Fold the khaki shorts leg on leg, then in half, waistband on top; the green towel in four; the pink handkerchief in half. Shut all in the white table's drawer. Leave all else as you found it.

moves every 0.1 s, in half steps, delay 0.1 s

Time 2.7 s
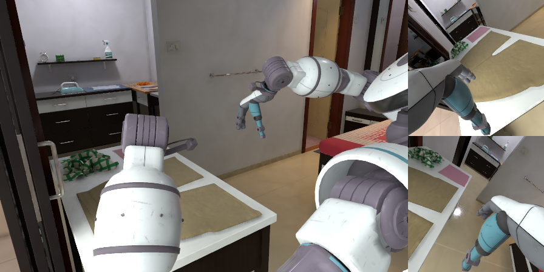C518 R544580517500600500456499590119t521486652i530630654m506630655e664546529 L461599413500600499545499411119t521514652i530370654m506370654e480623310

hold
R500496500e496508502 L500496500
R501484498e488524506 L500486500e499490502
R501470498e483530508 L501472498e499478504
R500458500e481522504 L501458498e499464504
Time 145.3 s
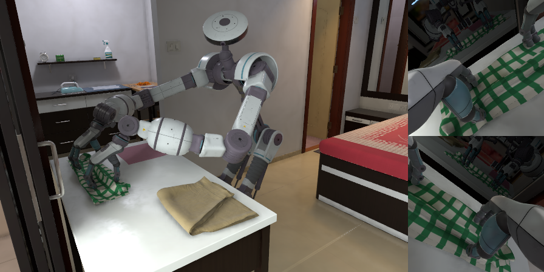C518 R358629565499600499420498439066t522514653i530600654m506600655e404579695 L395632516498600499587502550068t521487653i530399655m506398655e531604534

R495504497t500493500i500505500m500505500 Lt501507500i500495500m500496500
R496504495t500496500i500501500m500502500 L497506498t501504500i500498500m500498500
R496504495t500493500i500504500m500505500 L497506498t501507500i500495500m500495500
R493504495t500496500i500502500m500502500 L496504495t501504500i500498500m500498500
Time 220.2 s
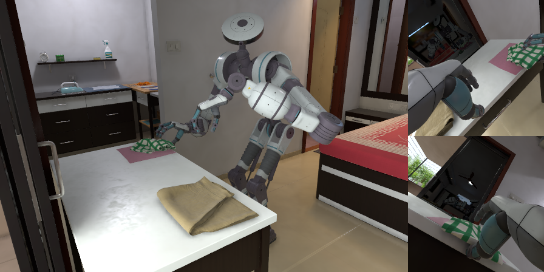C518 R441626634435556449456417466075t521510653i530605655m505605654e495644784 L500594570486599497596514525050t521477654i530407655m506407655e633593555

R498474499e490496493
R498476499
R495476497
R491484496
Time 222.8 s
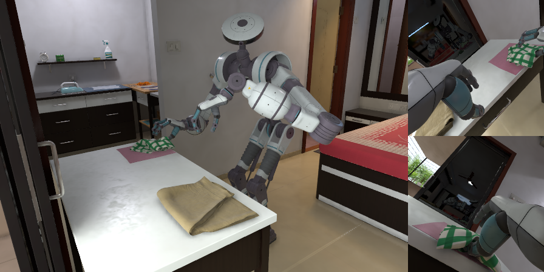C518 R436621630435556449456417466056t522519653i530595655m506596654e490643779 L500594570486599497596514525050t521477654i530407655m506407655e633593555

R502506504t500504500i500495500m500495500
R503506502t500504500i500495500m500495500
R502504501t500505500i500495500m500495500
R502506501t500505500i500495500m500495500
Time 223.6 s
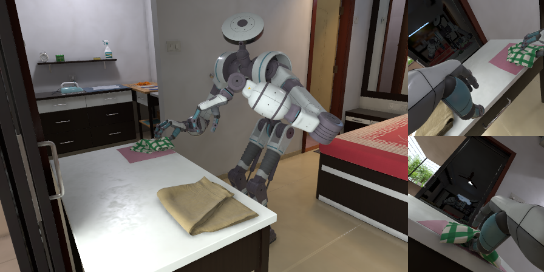C518 R437624631435556449456417466033t522529654i530583655m506583654e491644781 L500594570486599497596514525050t521477654i530407655m506407655e633593555

R503506502t499505500i500495500m500495500
R503506502t499506500i500496500m500496500
R503506502t500506500i500495500m500495500
R503506502t500506500i500496500m500496500
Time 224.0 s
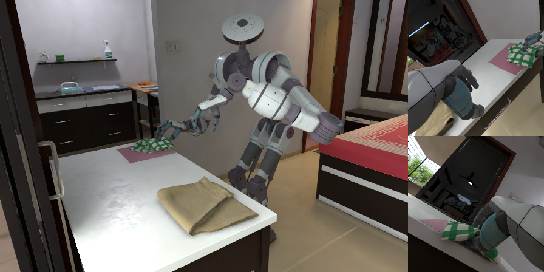C518 R438625632435556449456417466022t521535654i530578655m506578655e492644781 L500594570486599497596514525050t521477654i530407655m506407655e633593555

R502506501t500506500i500495500m500495500
R502504501t500506500i500496500m500496500
R502504501t501509498i500494498m500497499
R502502501t502521493i500486495m500493497
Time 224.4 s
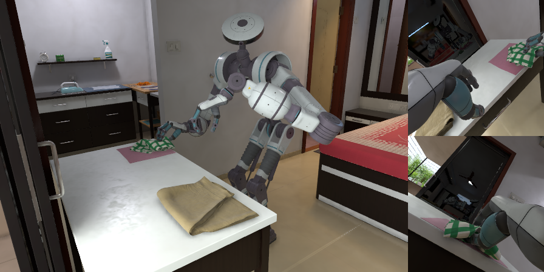C518 R438626632435556449456417466010t521542654i530572655m506572655e493644782 L500594570486599497596514525050t521477654i530407655m506407655e633593555

Rt503525490i499483493m501491496
Rt502523491i499484494
Rt503529487i499481492m501490496
Rt504530486i500480491
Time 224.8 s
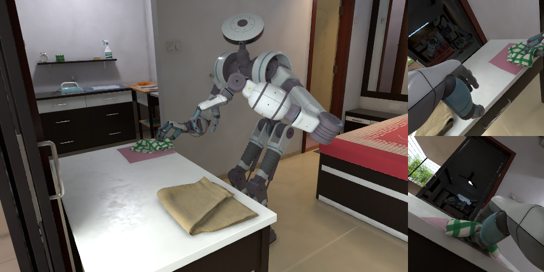C518 R438626632435556449456417466001t522547652i529568654m506569653e494644782 L500594570486599497596514525050t521477654i530407655m506407655e633593555

Rt504531486i500479491m500490496
hold
Rm500489495
Rt502532486
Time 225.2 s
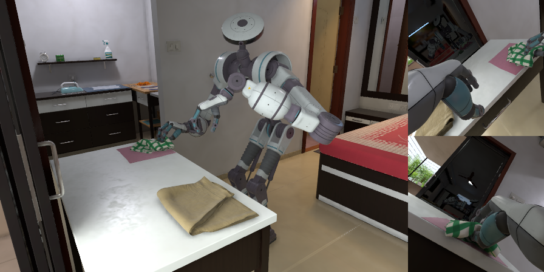C518 R438626632435556449456417466000t524548652i536566654m506570654e494644782 L500594570486599497596514525050t521477654i530407655m506407655e633593555

Rm501488495
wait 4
R500496500e491496499
R498492499501500498500
R493486495502500497500
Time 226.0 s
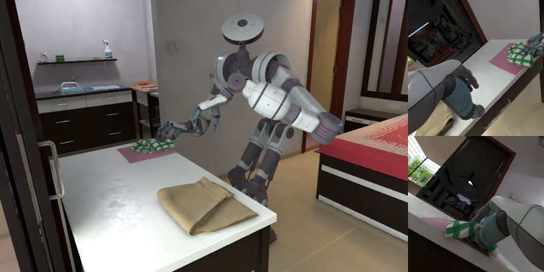C518 R438626632435556449456417466000t524548653i537566654m506569654e493644782 L500594570486599497596514525050t521477654i530407655m506407655e633593555

R489478495502500497500
R487468494503500495500
R487460491505500493500
R484452489506500492500e453480473
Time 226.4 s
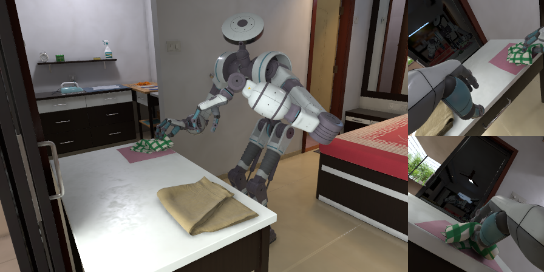C518 R436621631436559451453419464000t524548653i537566654m506569654e489643780 L500594570486599497596514525050t521477654i530407655m506407655e633593555

R480446486508500491500e445476467
R479440488508500491500e443474463
R480438486507500490500e445474460
R482436488507500490500e445472457
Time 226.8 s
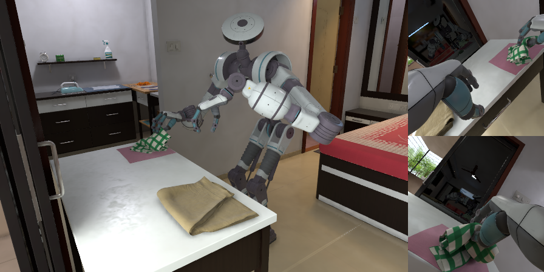C518 R433610629440565454448424460000t524548652i537566654m506569654e479639773 L500594570487599497596514525050t521477654i530407655m506407655e633593555

R480434486508500488500e444468454
R480436486508500488500e445468450
R479434485508500488500e446464448
R480436484510500490500e448464445
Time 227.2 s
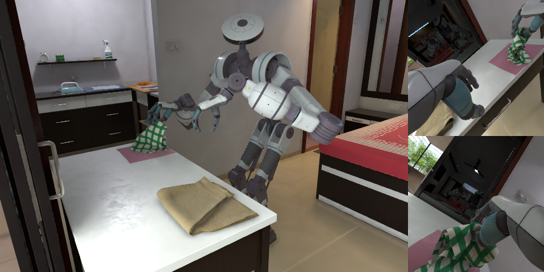C518 R429598626445572458443431456000t524548652i537566654m506569654e468632764 L500594570487599497596514525050t521477654i530407655m506407655e633593555

R480432484510500490500e449460443
R483434486508500488500e452460443
R485432487508500488500e454458444
R488434489508500488500e456456443
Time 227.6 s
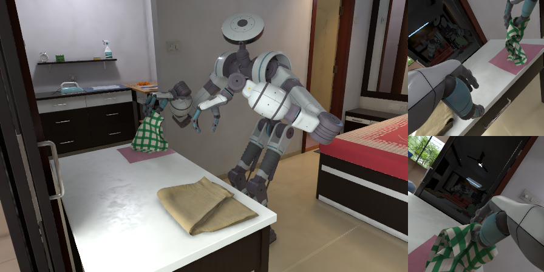C518 R425585623451578462438438452000t524548652i537566654m506569654e459625753 L500594570487599497596514525050t521477654i530407655m506407655e633593555

R491434489508500488500e459454443
R496434492507500490500
R498432492508500491500
R504434491508500491500
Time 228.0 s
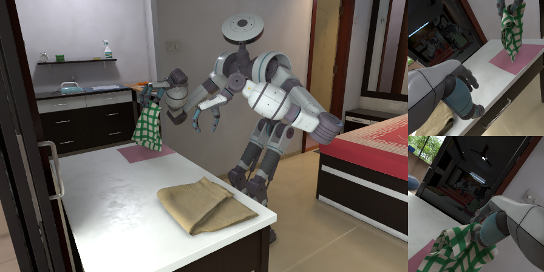C518 R424572621457584466433445449000t524548652i537566654m506569654e451616742 L500594570487599497596514525050t521477654i530407655m506407655e633593555

R506434487507500490500
R510434485507500490500
R512434482507500490500e474442439
R518434481507500493500
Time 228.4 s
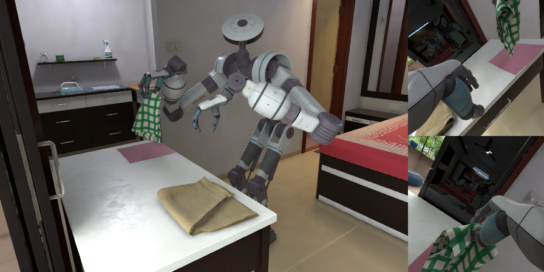C518 R426559619463588471430453446000t524548652i537566654m506569654e445607729 L500594570487599497596514525050t521477654i530407655m506407655e633593555

R519434479507500493500
R522436479508500491500
R523436477507500490500
R524442480506500492500
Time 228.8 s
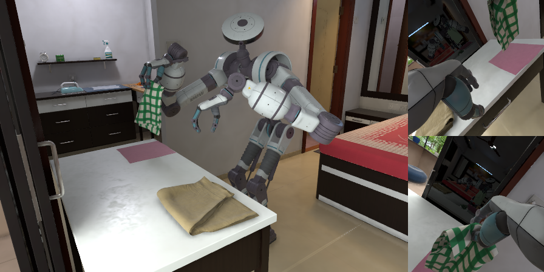C518 R430546615468592476427460444000t524548652i537566654m506569654e442595716 L500594570487599497596514525050t521477654i530407655m506407655e633593556

R523452484505500493500e482438466
R521460488503500495500e476436489
R513468492e481448492
R509478494502500497500e494470488
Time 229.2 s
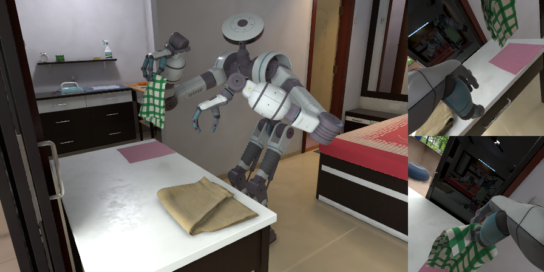C518 R435536612472594478426465443000t524548652i537566654m506569654e439582708 L500594569486599497596514525050t521477654i530407655m506407655e633593555

R508490496
hold
hold
hold
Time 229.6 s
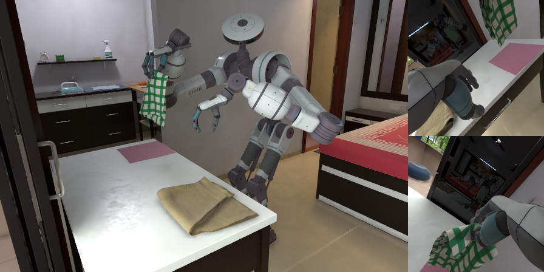C518 R436534611473594479425466443000t523548652i537566654m506569654e438578706 L500594569486599497596514525050t521477654i530407655m506407655e633593556

hold
hold
hold
hold
hold
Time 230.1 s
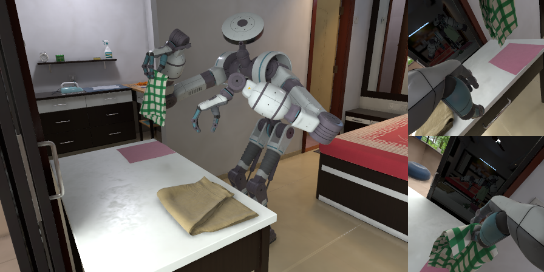C518 R436534611473594479425466443000t523548652i537566654m506569654e438578706 L500594570486599497596514525050t521477654i530407655m506407655e633593556

hold
L497500501502500501500
L497498501504500501500
L493496500511498502500
L490494500514496505500
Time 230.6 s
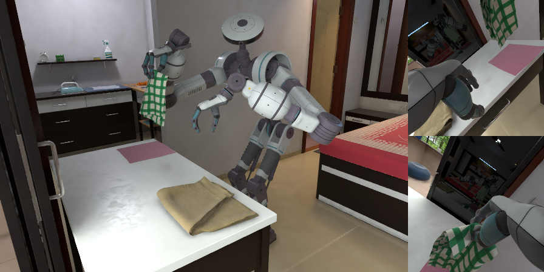C518 R436534611473594479425466443000t523548652i537566654m506569654e438578706 L499594570486599499596514525050t521477654i530407655m506407655e633594556

L484496501518496505500
L482496502523496506500
L476494503528494509500
L473494503532492510500
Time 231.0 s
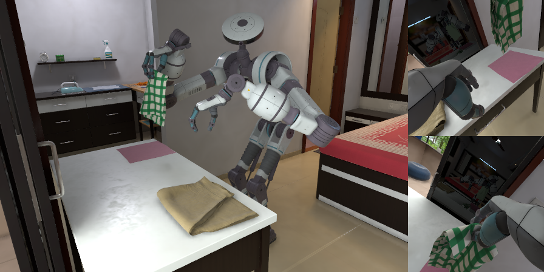C518 R436534611473594479425466443000t523548652i537566654m506569654e438578706 L496593571482598512594514530050t521477654i530407655m506407655e631597557

L472494505535492512500
L472494505535494512500
L471496507534494511500
L470498508534492511500
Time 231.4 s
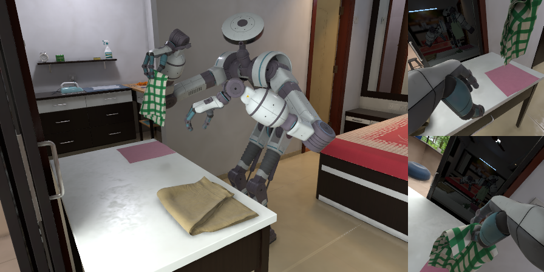C518 R436534611473594479425466443000t523548652i537566654m506569654e438578706 L490592572473590533592514538050t521477654i530407655m506407655e628604560

L469498510535492509500
L469500510536492511500
L469500510534492511500
L469504513534492511500
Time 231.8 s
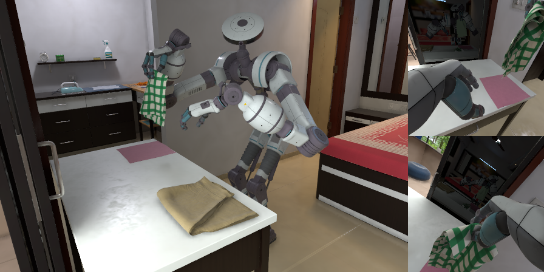C518 R436534611473594479425466443000t523548652i537566654m506569654e438578706 L483591575464577552588510546050t521477654i530407655m506407655e623612565

L469502513533494513500
L468504515531494514500e475556546
L467506516529492515500
L468506519529492515500
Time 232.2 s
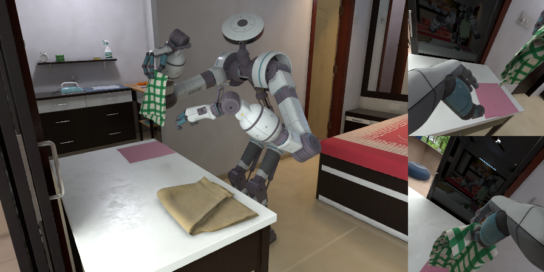C518 R436534611473594479425466443000t523548652i537566654m506569654e438578706 L476591578455560566585507552050t521477654i530407655m506407655e618622572

L468506519527492516500
L466508518527492516500
L465508519526492515500
L465510522526492515500
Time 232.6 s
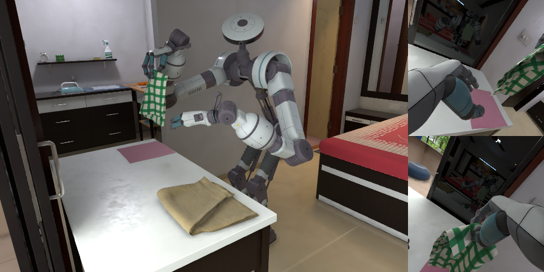C518 R436534611473594479425466443000t523548652i537566654m506569654e438578706 L469591582445541573582506558050t521477654i530407655m506407655e614633582

L464510524526492515500
L463510526527492516500
L463510526527492516500
L463514526527494514500
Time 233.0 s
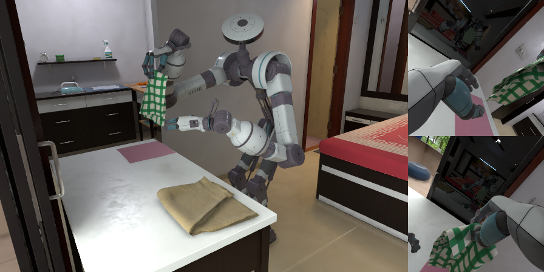C518 R436534611473594479425466443000t523548652i537566654m506569654e438578706 L461592587438521576578504563050t521477654i530407655m506407655e608642594

L466512525524494514500
L470508523521494512500
L476510517518494510500
L481506514514496507500
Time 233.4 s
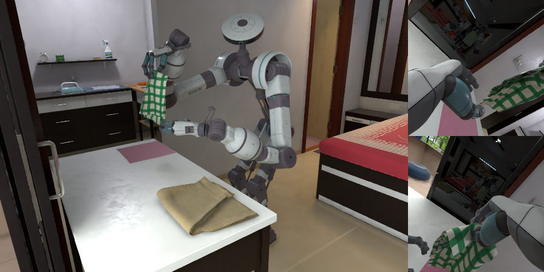C518 R436534611473594479425466443000t523548652i537566654m506569654e438578706 L454593592434503575575501566050t521477654i530407655m506407655e602649607

L488506511508498506500
L493502507505498503500
L496502502
hold
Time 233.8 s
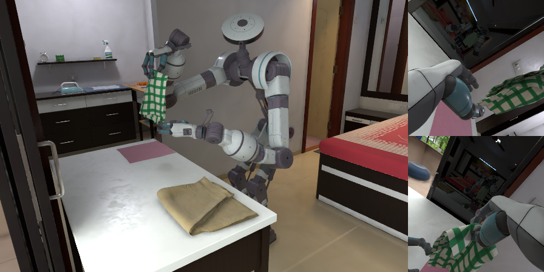C518 R436534611473594479425466443000t523548652i537566654m506569654e438578706 L452594594433497574574500567050t521477654i530407655m506407655e600652613

hold
hold
L494500508
L487498515
L479498524
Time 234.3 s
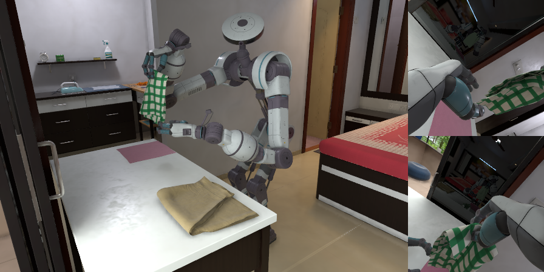C518 R436534611473594479425466443000t523548652i537566654m506569654e438578706 L451594595432497574574500568050t521477654i530407655m506407655e599652613

L474498528e472508520
L471500531
L473498532
L477496526
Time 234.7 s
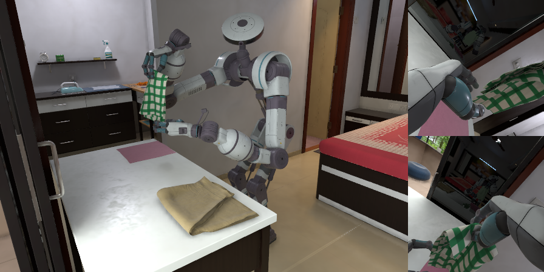C518 R436534611473594479425466443000t523548652i537566654m506569654e438578706 L445594600433497574574500567050t521477654i530407655m506407655e594653617

L482498522
L489500512
hold
hold
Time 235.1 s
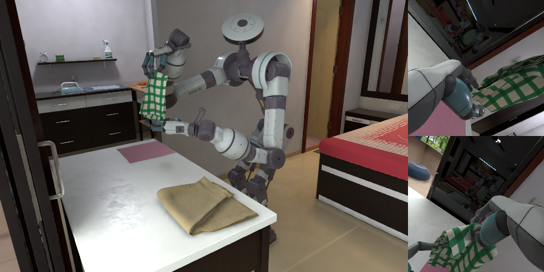C518 R436534611473594479425466443000t523548652i537566654m506569654e438578706 L442594604432497574574500568050t521477654i530407655m506407655e591654619

Lt500497500i500502500m500502500
Lt500494500i500505500m500506500
Li500505500
Lt500496499i500502499m500502499
Lt501487497i500508498m500504498
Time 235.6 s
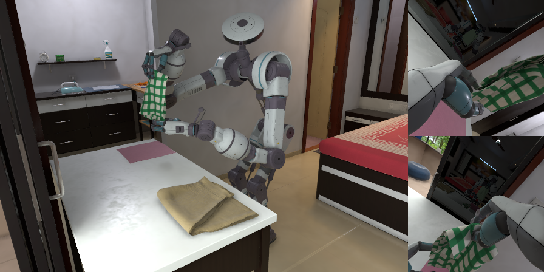C518 R436534611473594479425466443000t523548652i537566654m506569654e438578706 L442594604432497574574500568040t521472654i530412655m506412655e591654619

Lt500499500i500501500m500501500
Li500499501
Lt500502501i500500501m500503501
Lt500497500i500504500m500505500
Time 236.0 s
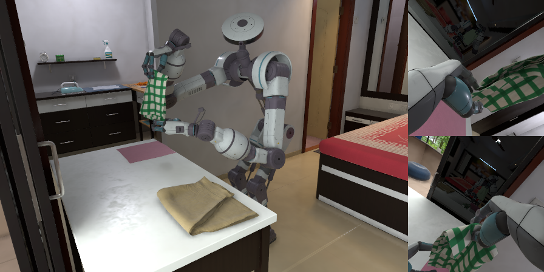C518 R436534611473594479425466443000t523548652i537566654m506569654e438578706 L442594604432497574574500568036t521469653i530413654m506413654e591654619

Lm500505500
Lt500499500i499500500m500501500
Lt501492498i500504499m500502499
Lt500501500i500500501m500501500
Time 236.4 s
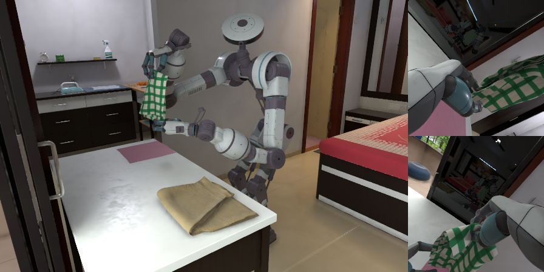C518 R436534611473594479425466443000t523548652i537566654m506569654e438578706 L442594604432497574574500568028t521466653i530417654m506418654e591654619

Lt500499500i500501500m500501500
Lt500491498i500506498m500504499
Lt500502501i500501500m500499500
Lt500495499i500505499m500502499
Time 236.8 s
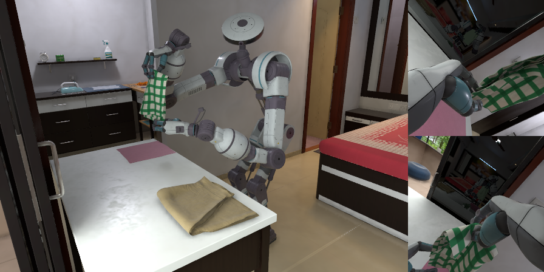C518 R436534611473594479425466443000t523548652i537566654m506569654e438578706 L442594604432497574574500568019t522460652i530421653m506420654e591654619

Lt499505502i500497502m500500501
Lt500499501i500501501m500504501
Lt500499501i500502501
Lt500496500i500505500m500505500
Lt501487496i500509497m500504498
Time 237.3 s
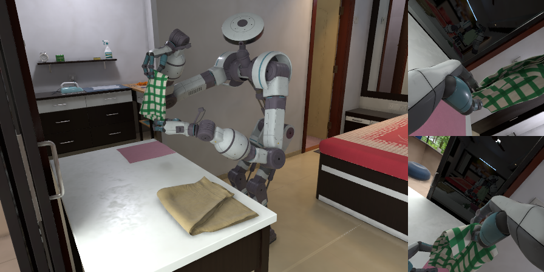C518 R436534611473594479425466443000t523548652i537566654m506569654e438578706 L442594604432497574574500568019t521461653i530422655m506422655e591654619

Lt500499500i500502500m500502500
Lt500498500i500503500m500504500
Lt499502502
Lt500499501i500504500m500505500
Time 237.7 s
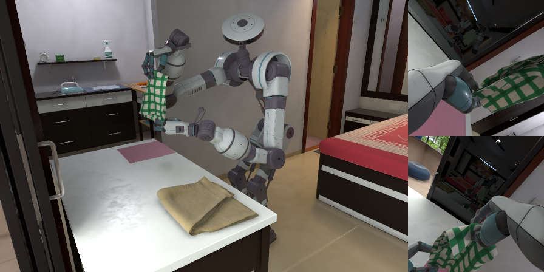C518 R436534611473594479425466443000t523548652i537566654m506569654e438578706 L442594604432497574574500568009t522456652i530427654m506426654e591654619

Lt500497500i500505500m500505500
Lt500495500m500505500
Li500505500m500505500
Lt500496500i500505500m500505500
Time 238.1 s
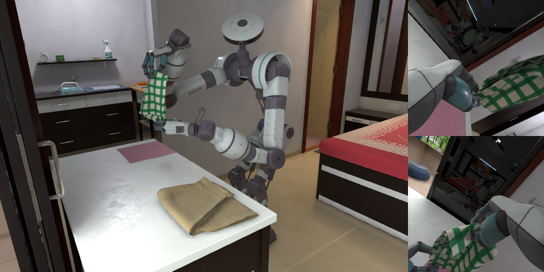C518 R436534611473594479425466443000t523548652i537566654m506569654e438578706 L442594604432497574574500568002t522454653i530432655m506432654e591654619

Lt500494500i500506500m500505500
Lt500497500i500507499m500505500
Lt501483495i499512496m501506498
Lt503469488i499521491m501511495
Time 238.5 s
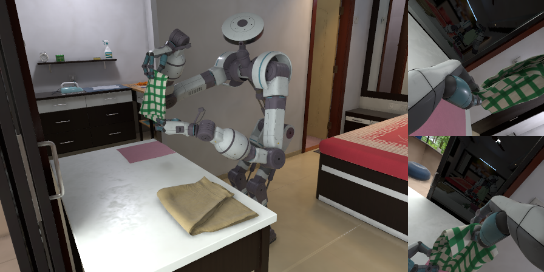C518 R436534611473594479425466443000t523548652i537566654m506569654e438578706 L442594604432497574574500568000t521454655i530433656m505436655e591654619

Lt504459481i498527487m501514492
hold
Li493525488
Li496527487m503508495
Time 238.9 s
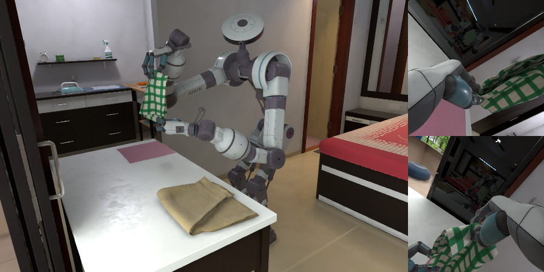C518 R436534611473594479425466443000t523548652i537566654m506569654e438578706 L442594604432497574574500568000t521451654i532435656m504442653e591654619

hold
hold
hold
R500498500
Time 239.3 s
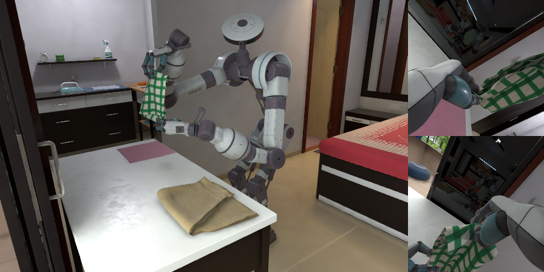C518 R436534611473594479425466443000t523548652i537566654m506569654e438578706 L442594604433497574574500568000t520451654i530434656m506440654e591654619

hold
hold
L500500500
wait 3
L502498497
L505496493
L508494488498500499500
L510492482497500498500
